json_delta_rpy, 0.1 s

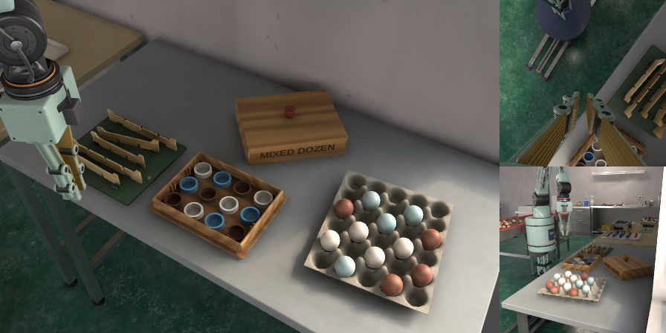R 479 -361 166, -2 -1 -100, 89 45 -2, 16. Base. Camera 128 -983 876, 59 36 -72, 53 -85 1

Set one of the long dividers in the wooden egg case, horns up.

{"arm": {"position": {"x": 22.1, "y": 14.5, "z": -3.8}, "rotation": {"roll": -0.3, "pitch": 0.4, "yaw": -3.2}}}
